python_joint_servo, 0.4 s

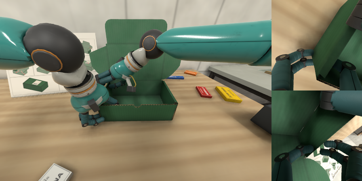R joints 70 29 -66 83 78 -41 -69, 510 120 80, 18 71 -68, -67 59 44, 18, tips 0 -16 128, 12 24 127, -12 14 130. L joints 66 49 -75 117 52 -77 -153, 413 110 18, 26 -6 -96, 51 -84 19, 4, tips 0 10 127, 12 -15 133, -12 -8 128. Torso joints 477. Base. Head 0 33. Camera 196 0 270, 84 0 -54, 0 -100 0
right.servo_j([1.224, 0.498, -1.146, 1.443, 1.359, -0.712, -1.212])
right.gripper.move(0.018)
right.move_thumb(0.000, -0.016, 0.128)
right.move_index(0.012, 0.024, 0.127)
right.move_middle(-0.012, 0.014, 0.130)
left.servo_j([1.159, 0.854, -1.303, 2.034, 0.900, -1.348, -2.675])
left.gripper.move(0.004)
left.move_thumb(0.000, 0.010, 0.127)
left.move_index(0.012, -0.015, 0.133)
left.move_middle(-0.012, -0.008, 0.128)
torso.move(0.477)
base.move(0.000, 0.000, 0.000)
head.move(0.000, 0.577)

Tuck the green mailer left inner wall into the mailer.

right.servo_j([1.254, 0.530, -1.141, 1.517, 1.317, -0.760, -1.139])
right.gripper.move(0.014)
right.move_thumb(0.000, -0.015, 0.128)
right.move_index(0.012, 0.018, 0.130)
right.move_middle(-0.012, 0.015, 0.129)
left.servo_j([1.163, 0.858, -1.300, 2.044, 0.897, -1.351, -2.671])
left.gripper.move(0.000)
left.move_thumb(0.000, 0.005, 0.125)
left.move_index(0.012, -0.010, 0.131)
left.move_middle(-0.012, -0.007, 0.127)
torso.move(0.476)
